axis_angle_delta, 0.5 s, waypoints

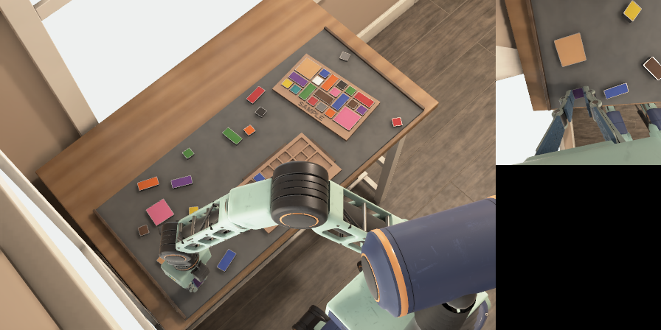R 365 329 46, 0 0 -100, 19 -98 0, 23. Base. Camera -90 438 1547, 36 -24 -90, -66 -75 -7

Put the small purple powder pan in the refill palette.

position: 1.5 -9.0 2.3; rotation: 0.07 -0.09 -0.99 1.8; gripper: 1.8
base: 0.0 0.0 0.0
